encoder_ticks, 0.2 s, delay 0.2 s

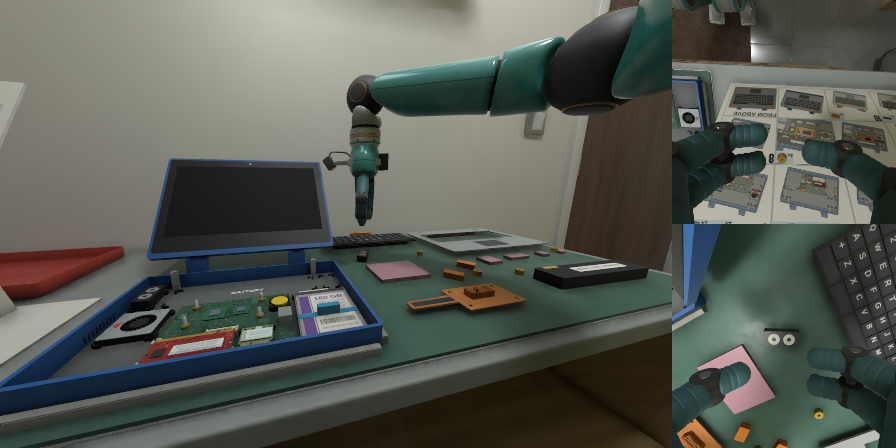R joints 104 53 -64 72 88 -96 67, 614 -192 87, 0 0 -100, 91 -41 0, 41, tips 0 -34 133, 12 24 131, -12 24 131. L joints 108 104 -52 119 118 -108 -42, 371 342 248, 0 1 -100, 1 100 1, 24, tips 0 22 129, 12 -20 131, -12 -20 130. Torso joints 400. Base. Camera 188 -24 163, 95 -25 -18, -25 -97 0
3236,2651,1317,2871,3055,951,2808,41,0,-34,133,12,24,131,-12,24,131,3280,3227,1456,3400,3396,824,1569,24,0,22,129,12,-20,131,-12,-20,130,400,0,0,2048

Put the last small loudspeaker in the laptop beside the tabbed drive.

3238,2652,1305,2875,3061,959,2395,35,0,-33,132,12,22,130,-12,21,130,3280,3226,1456,3400,3396,824,1569,24,0,22,129,12,-20,131,-12,-20,131,400,0,0,2048
